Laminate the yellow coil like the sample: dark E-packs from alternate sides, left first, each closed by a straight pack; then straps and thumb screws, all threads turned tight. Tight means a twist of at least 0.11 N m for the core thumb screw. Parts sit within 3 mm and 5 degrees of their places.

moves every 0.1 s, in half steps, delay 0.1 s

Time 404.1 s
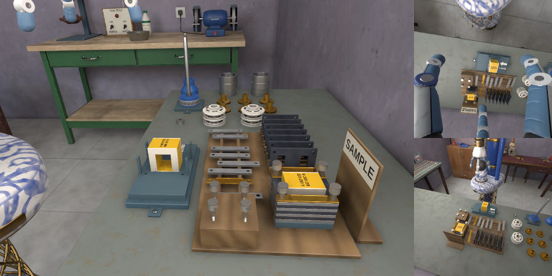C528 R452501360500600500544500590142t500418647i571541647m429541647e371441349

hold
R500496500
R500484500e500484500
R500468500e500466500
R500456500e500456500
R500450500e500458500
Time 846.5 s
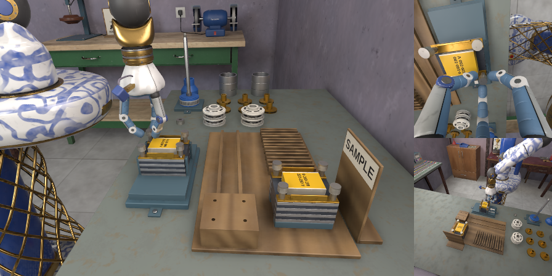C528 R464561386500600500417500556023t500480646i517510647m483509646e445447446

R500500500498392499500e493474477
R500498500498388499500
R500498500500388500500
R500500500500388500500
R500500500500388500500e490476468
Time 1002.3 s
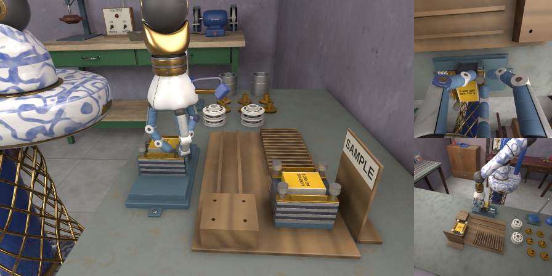C528 R482562367500600500439500421028t500476646i519508646m483511646e456448425

Ri501503501
hold
Rm499500500
R500498500
R500494500
R499488502i500501500
R492476509
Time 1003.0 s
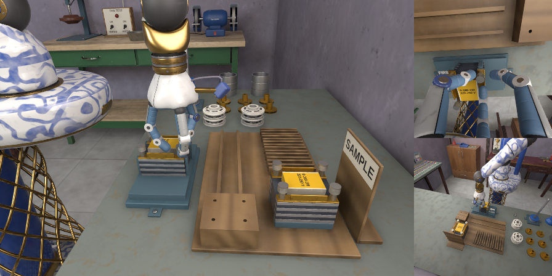C528 R482561367500600500439500421030t500476647i520511646m480511646e456448425

R480468521500502500500e472478525
R462472538500506500500
R450484554500508500500
R441494560500508500500
R442504558499508502500
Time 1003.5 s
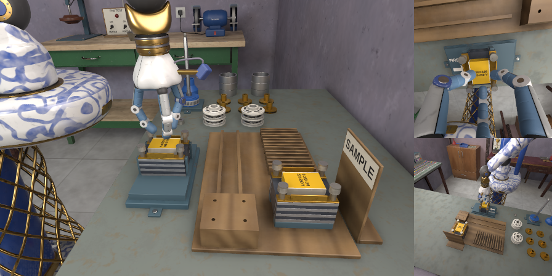C528 R473555377501600500435501424031t500476647i520512646m480511646e447441432

R456510544501506503500
R473512528
R488508511
R495502504500502500500
R500500500
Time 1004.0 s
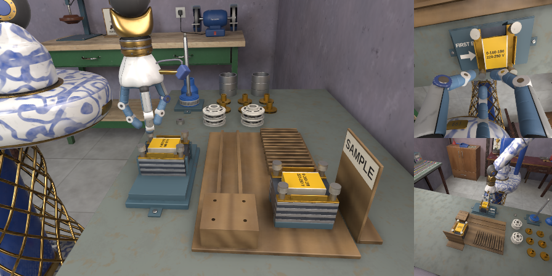C528 R464557385500600500433500426031t500476647i520512646m480511646e439436437

R500500500500500500500
hold
hold
R500502500t500503500i498499500m502499500
R502508501t500504498i495497498m504497498
R502512501t500514494i483490491m517490491
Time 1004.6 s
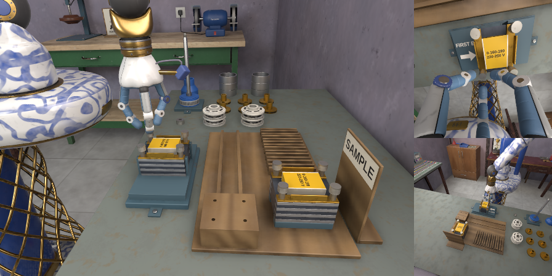C528 R464557385500600500432500426029t500478647i520512646m481511646e439436437

R500514500t500502499i498499499m502499499
R500512500t500509497i489494495m511494495
R500510500t500494504i507504505m493504505
R500508500t500499503i502501504m498502504
Rt500495502i505503503m495503503
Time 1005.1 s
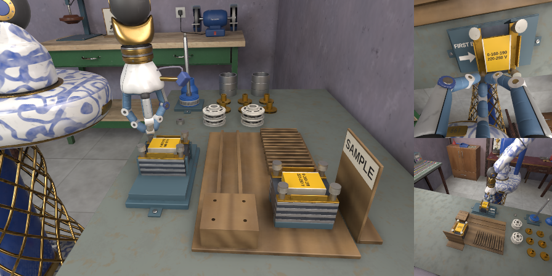C528 R464561386500600500433500426016t500483646i513508645m487507645e442438436

R501504498t500503498i497498498m503498498
R500502500500502500500t500507497i492496496m507496496
R498502499i492495497m508495497
R498500496500502500500t500506499i493496497m508495497
R496500495500504500500t500506498i492496496m509495496
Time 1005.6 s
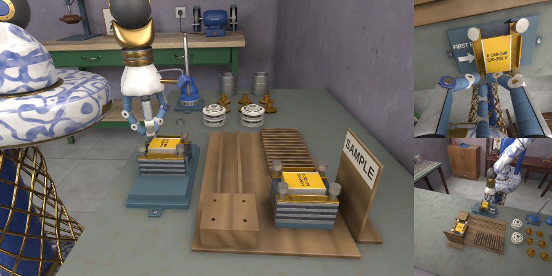C528 R464561385500600500432500427012t500485645i511506644m488507645e443439436

R494500494500506500500t500508497i491496496m510495495
Rt500509496i490496495m510495495
Rt500510495i489496495m511495494
Rt500511494i488496493m512495493
Rt500512494m513494493
R496500495500504500500t500513493i487495492m514494492e503506507
R495500497499526502500t500514493i486495492m515493491
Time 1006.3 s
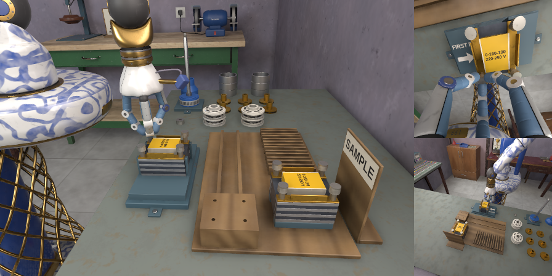C528 R464561385500600501430501429010t500485645i511504644m489505645e443438436

R496500500499552502500t500515492i485494491
R496500500499564502500t500516492i484495491m515491490
R494500499499558502500t500516491i482494489m515489489
R496500500500538500500t500517491i480495489m515488489
Rt500518490i479496488m514486489
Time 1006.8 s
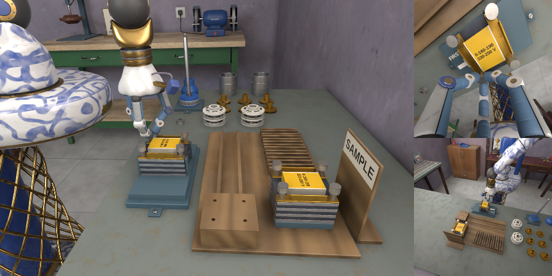C528 R463561385500600500406500466010t500485645i512502644m492508644e443442440

Rt500518490i477496487m514485488
Rt500519489i476496486m515484487
R495500497499504502500t500520488i475495485m516483486
R495500497499524502500
R496498500500544500500t500522488i473495484m517481485e504514517
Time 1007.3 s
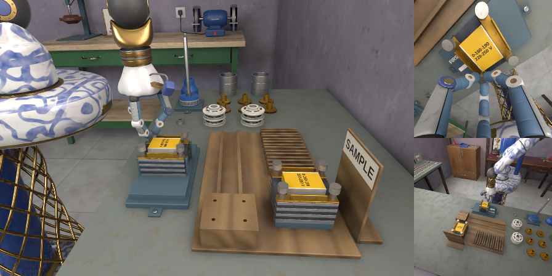C528 R463561385500600500404500472010t500485645i512502644m492508644e443442440

R496498500500552500500t500522487i472495483m517480484
R496500500499550502500t501523486i471495481m517479483
R496498500499532502500i469495480m518478482
Rt501524485i468496479m518477481
Rt501525484i467495478
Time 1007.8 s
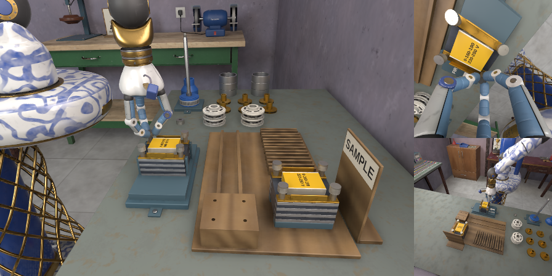C528 R464561386500600500400500508009t500485645i513501644m493508644e444445444

Rt501526483i466495477m519476479
R494498499500504500500
R494498499502520501500t501527482i465495475m520474477
R496498500502536501500t501528481i464495474
R494498501500542500500t501528480i463495473m521473475
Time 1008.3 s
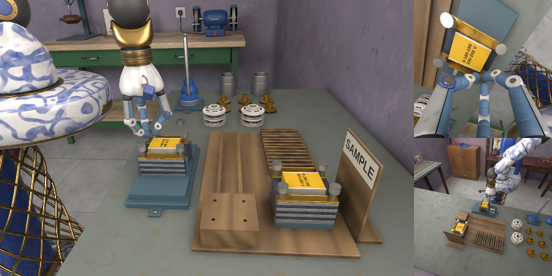C528 R464561385500600500402500521009t500486645i511500643m492508644e444446445

R495498504499540502500t501529480m523471473
R497498505499526502500t501529479i464497473m523470472
Rt501530479m523469471
Rt501530478i463497471m524468469
R495498504502502501500t501531478i462497471m524467468
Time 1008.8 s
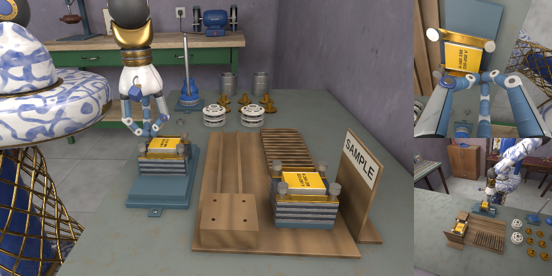C528 R464562385500600499408501539008t500486644i511499643m493509644e444447446

Rt502531477i461497470m525466467
Rt502531477i461498470m525466466
Rt501525484i467496477m523472474
Rt500509496i489498495m508489494
Rt500499500i501500500m500500501
Rt500499500i501501500m499500500
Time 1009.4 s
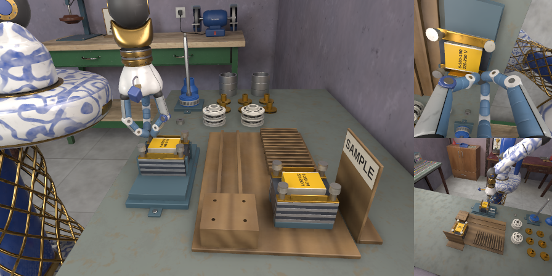C528 R463561386500600500408500539010t500485645i512498644m493509644e445447446

Rt500499499i500503499m498501500
Rt500500499i500503500m497501500
Rt500497499i504506500m493503500
Rt500494501i507509502m491502502
Rt500493501i507511502m491501502
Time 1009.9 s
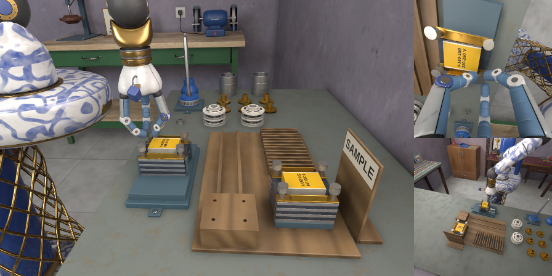C528 R463561386500600500408500540018t500480645i515502644m489511644e444447446

Ri504507502
Rt500500501m496500501
Ri500501501
Ri500501501
R500498500
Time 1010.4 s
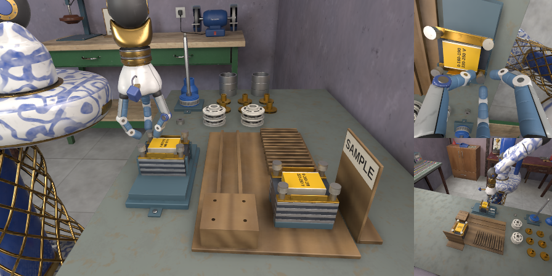C528 R463561386500600500408500540030t500476647i521511646m481512646e444447446

Re499504506
R500492500
R499482497t500497500i502502500m497501500
R494466491t500492500i507504500m492504500
R488452485t500486500i512507500m488507500
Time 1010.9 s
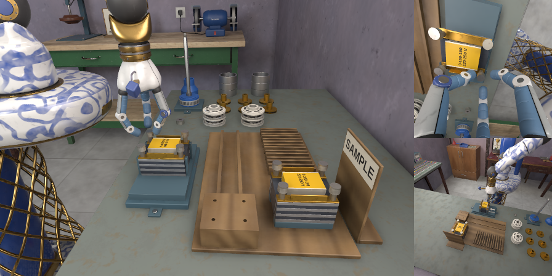C528 R462557385500600500408500540036t500474647i522513647m478513646e442445447

R480438478
R476430474m493504500e466468498
R476432471e469474497
R477436472e472478496
R483450478e479486499
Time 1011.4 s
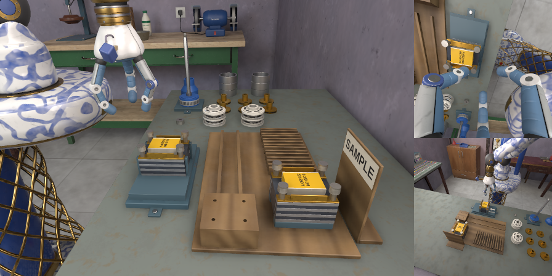C528 R457541379501600500408500540059t500462647i532519647m468519646e434438445

R490470486e490492501
R497486493e497498501
R499496497
hold
hold
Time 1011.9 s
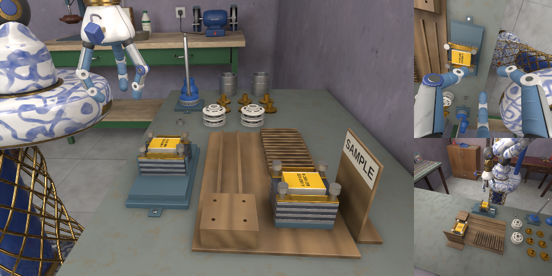C528 R455535376500600500408500540059t500462647i533519647m468519646e431435445

hold
hold
hold
hold
hold
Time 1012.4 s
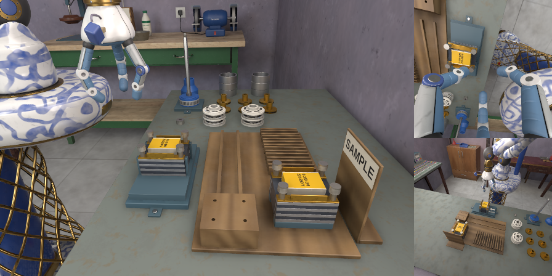C528 R455535377500600500408500540059t500462647i533519647m468519646e431435445

done
